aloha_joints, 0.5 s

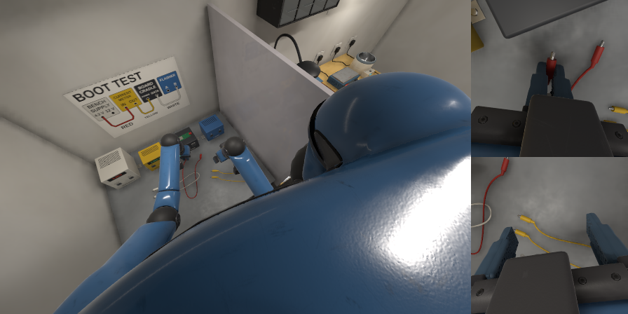R joints -5 -13 132 -2 -95 4, 418 -195 153, 41 0 -91, 0 -100 0, 94. L joints -26 26 68 1 -84 -4, 575 -29 56, 15 -9 -98, -50 -87 0, 11. Torso joints 733. Base. Camera 83 -36 839, 38 -26 -89, -56 -83 0
[-0.454, 0.456, 1.194, 0.010, -1.474, -0.072, 0.11, -0.084, -0.231, 2.311, -0.033, -1.664, 0.073, 1.00, 0.733, 0.000, 0.000, 0.000]

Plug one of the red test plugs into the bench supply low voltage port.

[-0.225, 0.327, 1.415, 0.021, -1.573, -0.119, 0.00, -0.085, -0.232, 2.312, -0.034, -1.663, 0.074, 1.00, 0.733, 0.000, 0.000, -0.001]
